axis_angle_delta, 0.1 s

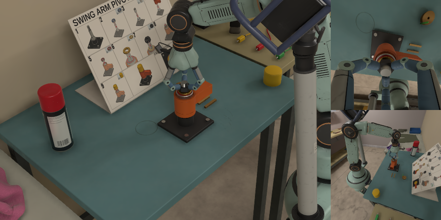R 379 185 156, 0 -1 -100, -33 -94 1, 28, tips 0 -23 131, 19 10 132, -19 11 132. Base. Camera -506 1112 1104, 56 -53 -63, -72 -70 -5

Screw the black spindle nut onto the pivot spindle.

position: -0.1 0.1 0.0; rotation: -0.01 -0.01 -1.00 18.4; gripper: 1.3; thumb: 0.0 0.7 -0.3; index: -1.0 -0.7 -0.7; middle: 1.0 -0.7 -0.7
base: 0.0 0.0 0.0
